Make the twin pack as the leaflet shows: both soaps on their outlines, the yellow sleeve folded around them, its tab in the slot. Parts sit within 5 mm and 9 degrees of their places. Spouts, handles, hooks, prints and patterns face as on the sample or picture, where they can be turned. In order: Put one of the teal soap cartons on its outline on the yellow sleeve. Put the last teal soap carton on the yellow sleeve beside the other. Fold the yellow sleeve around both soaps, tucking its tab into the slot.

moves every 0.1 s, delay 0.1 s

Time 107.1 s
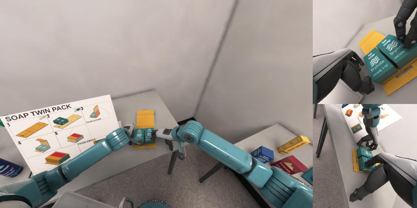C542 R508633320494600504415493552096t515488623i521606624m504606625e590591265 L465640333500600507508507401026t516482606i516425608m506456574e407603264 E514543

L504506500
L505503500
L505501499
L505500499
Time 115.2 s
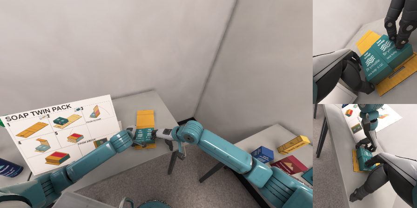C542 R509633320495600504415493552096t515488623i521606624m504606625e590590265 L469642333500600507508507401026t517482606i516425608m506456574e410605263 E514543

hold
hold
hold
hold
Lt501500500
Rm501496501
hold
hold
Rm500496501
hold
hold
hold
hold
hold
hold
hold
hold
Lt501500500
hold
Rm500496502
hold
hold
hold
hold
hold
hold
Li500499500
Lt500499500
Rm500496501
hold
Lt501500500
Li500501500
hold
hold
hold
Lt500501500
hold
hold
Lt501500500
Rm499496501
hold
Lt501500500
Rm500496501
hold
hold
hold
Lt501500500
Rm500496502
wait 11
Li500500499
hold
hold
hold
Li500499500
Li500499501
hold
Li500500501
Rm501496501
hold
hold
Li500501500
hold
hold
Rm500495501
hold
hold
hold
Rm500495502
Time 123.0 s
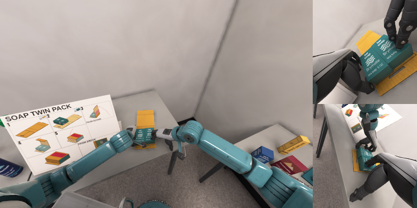C542 R509633320495600504415493552096t515488623i521606624m504606625e590591265 L469642333500600507508507401026t516482606i516425608m506456574e410605263 E514543

hold
hold
hold
Li500500499
hold
hold
hold
Li500499500
Rm499496502
hold
hold
Li500500501
Rm500496501
hold
hold
Li500501500
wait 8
Rm501496501
Li500500499
hold
hold
Rm500496501
L500500501
L498497501
L496492502e495496505
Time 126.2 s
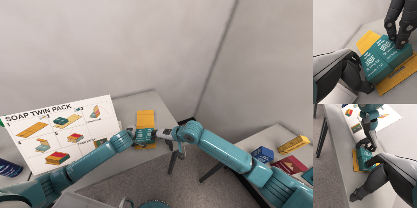C542 R509633320495600504415493552096t515488623i521606624m504607625e590590265 L469642333500600507508507401026t516482606i516425607m506456574e410605263 E514543

L496484504
L499476508
Rm500496502 L504478518499500500500t499500500i500500501
L508485530497500500500
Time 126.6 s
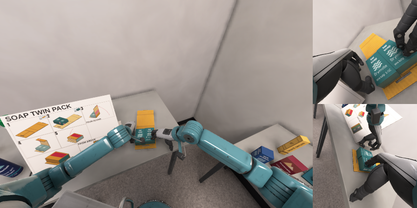C542 R509633320495600504415493552096t515488623i521606624m504607625e590590265 L468634335500600507508507401026t517482606i516425607m506456574e409603267 E514543

L511494542494500500500
L514499550490500500500
L515502554486500499500
L515503554484500499500
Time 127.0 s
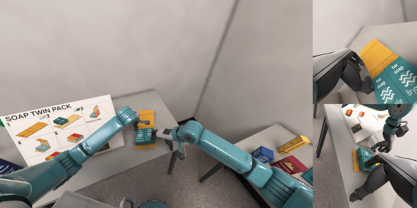C542 R509633320495600504415493552096t515488623i521606624m504607625e590590265 L473632353500600496508496400026t516482606i516425608m506456574e419602281 E514543

Rm500495501 L513504552485500499500
L512506549487500499500
L510507544490500499500
L509507539494500499500
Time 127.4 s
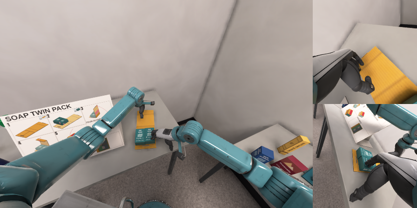C542 R509633320495600504415493552096t515488623i521606624m504606625e590590265 L478634373502597474507474404026t516482606i516425608m506456574e437591300 E514543

L508508534497500499500
L506513525499500500500
L504518516
L502518506
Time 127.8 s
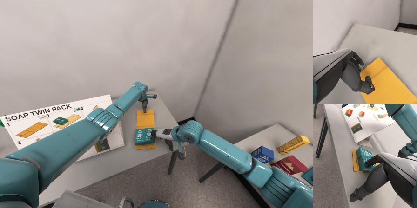C542 R508633320495600504415493552096t515488623i521606624m504606625e590590265 L481638385502595469507468405026t516482606i516425608m506456574e451577310 E514543

Rm499496502 L500514500
L500510494
L500506490
L500503488
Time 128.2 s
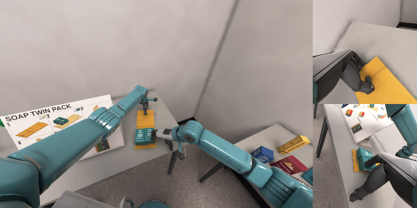C542 R508633320495600504415493552096t515488623i521606624m504606625e590590265 L482643384502595469507469405026t516482606i516425608m506456574e454576310 E514543

L500500490t500498500i500503500
L501494493t501495500i501505500
Rm500496501 L500486497i501505500
L500478497i501506499
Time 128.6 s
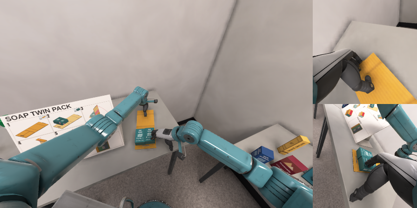C542 R508633320494600504415493551096t515488623i521606624m504606626e590590265 L482641380502595470507470405023t517479606i517427608m506456574e449582307 E514543

L500473496i500506499
L501471492t500499500i500501499e488499501
L501471489t500497500
L501472486
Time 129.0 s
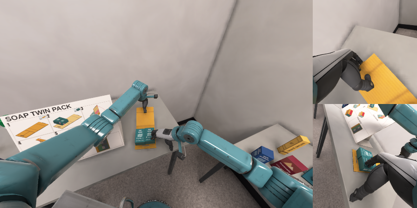C542 R509633320495600504415493552096t515488623i521606624m504606625e590591265 L482630378502595470507470405019t517476606i517429608m506457574e445582307 E514543

L501474484t500497500
L501477483t500497500
Rm500496501 L501480483
L501485484
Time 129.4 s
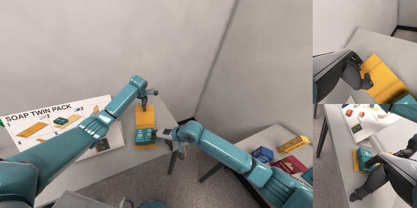C542 R508633320494600504415493551096t515488623i521606624m504606625e590591265 L483619371502595470507470405016t517473607i517427608m506457574e441584306 E514543

L501489485t500499500i500501499
L501492488t500499500
Rm500496502 L501495491
L501497493500500500500t500502499i500503499
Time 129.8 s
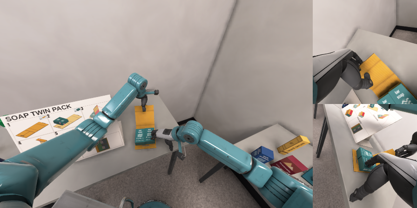C542 R509633320495600504415493552096t515488623i521606624m504606625e590591265 L483614365502595470507470405015t517472607i516426608m506457574e439586305 E514543

L501498493502500500500t500498498i501507497m500500498
L501497489506500500500t501493497i502512496m500500497
L501494483510500501500t501488496i502515494m500500497
L502492476514500501500t501491497i502511496m500500497
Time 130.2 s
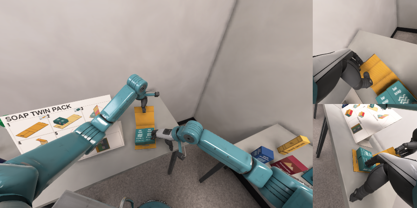C542 R509633320494600504415493552096t515488623i521606624m504606625e590591265 L483613361502597476507476403008t518468604i517433606m506457571e438588303 E514543

L502491470516500501500t501492497i501509497m500500497
L503492466517500501500t501495499i501506499m500500497
L503494464518500501500t501495499i501506499m500500497
Rm499497501 L503497464518500501500t501495499i501506499m500500497
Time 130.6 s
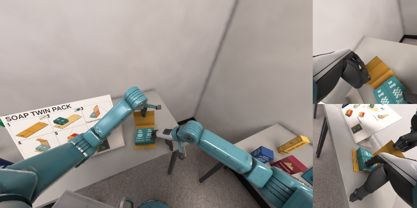C542 R509633320494600504415493552096t515488623i521606624m505606626e590591265 L484609349500600500508500400000t519459602i519442604m506457567e431595295 E514543

L503501464517500502500t500493498i501508498m500500497
L503505464516500502500t500492497i501509497m500499498e486511480
L503508466515500501500t501491495i502510495
L502509472513500501500t501490495i502511495m500499499
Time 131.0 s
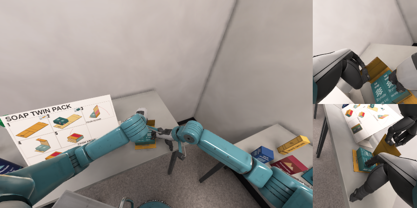C542 R508633320494600504415493551096t515488623i521606624m504606625e590590265 L485609335498597525508525404000t518458604i519443606m506456564e425601285 E514543

L501509478511500501500m500499499
Rm499498501 L501508485507500501500t501490494
L501506491504500501500t501492495i502509495
L501502499t501497498i501504498
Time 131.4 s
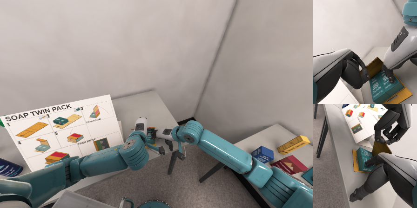C542 R508633320494600504414493551096t515488623i521606624m505606625e590591265 L486612327497592539507539408000t518458604i519443606m506455563e421604278 E514543

Rm498498501 L502497507t500501500i500499500
L504491517498500499500t500501500
L505487526497500499500t500502500i500498500
Rm499499501 L503483537495500500500t500503500i500498500e511488525
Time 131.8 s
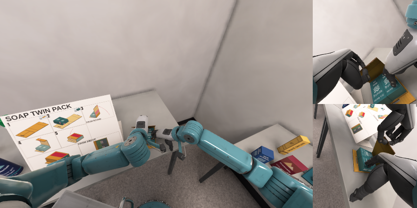C542 R508633320494600504414493551096t515488623i521606624m504606625e590590265 L487610331497592539507539408000t518459605i519441607m506455563e423604279 E514543

L500481544492500500500t500502500e512484530
R502503500 L499482549489500499500t500508501i499493500m500501503e513482531
R502499498 L499485551488500498500t499514502i498487500m500501506e514481529
R501492494 L500488553487500498500t498519503i497483501e517478529
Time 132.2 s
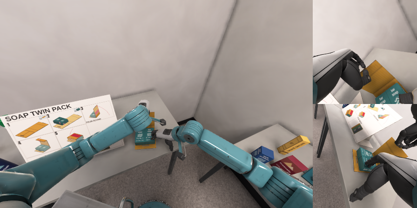C542 R509632319495600504414494551096t515488623i521606624m504607625e590590265 L487603349498596527507527404004t518465605i518436607m506456564e428598290 E514543

R500486489498500497500 L501490552487500499500t497517505i497483509m500500506
R499487480497500496500m500500499 L502492551489500499500t496516511i498483517m500500506
R499494472496500495500m501501499 L502495551491500499500t499517515i500483515
R500502473497499495500 L502497545493500499500t501521513i501487509
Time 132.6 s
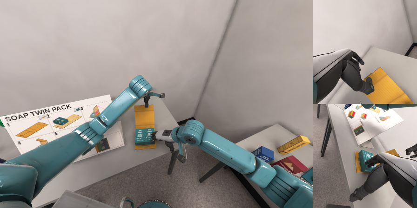C542 R509628313500600500414500552096t515488623i521606624m503605626e591589265 L488599370499600509508509401037t515486614i514412621m506456572e436588302 E514543

R500509479498499496500 L502497537496500500500t503521506i501486501m500500501
R500512488 L502499526t502516501i500490499
R500511495499500499500 L501500517t499508499
L500500508t498504499
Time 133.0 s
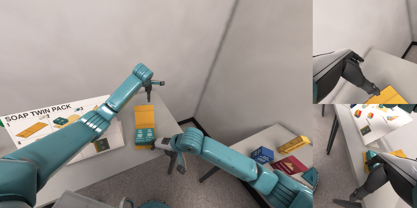C542 R509631306504600498414505551096t515488623i521606624m504606625e592591263 L489598383500600503508503400069t517510624i515396624m506456574e443579309 E514543

hold
R500501500
L500501500
hold
hold
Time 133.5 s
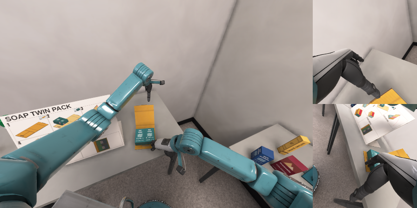C542 R509633305505600498414505551096t515488623i521606624m504606625e592592262 L488598385500600504508504400071t515512623i515396624m506456574e444578310 E514543

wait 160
Lt500501499i500496498m500500502
Lt500508496i502488495m499496513
Lt500516491i504480489m497468537
Lt499519488i505479486m498436537
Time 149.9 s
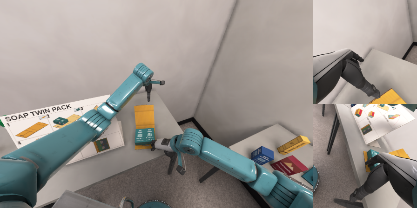C542 R509633305505600498414505551096t515488623i521606624m504606625e592592262 L489598385500600504508504400074t515514622i516394623m506456578e444578310 E514543

Lt499516487i504483486m499423518
Lt500509491i502495493m500446499
Lt501505495i501495495m500475494
Lm500489496
